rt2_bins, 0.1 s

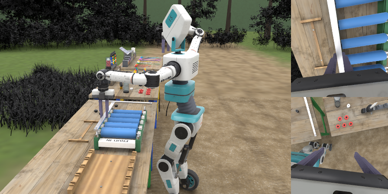R 309 -403 427, 0 0 -100, 0 -100 0, 128. L 344 593 132, 0 0 -100, -95 -33 0, 23. Base. Camera -497 1870 721, 39 -87 -29, -91 -41 1

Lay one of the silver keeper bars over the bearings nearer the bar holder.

0 128 128 128 128 128 128 0 128 128 126 128 128 128 255 128 128 128
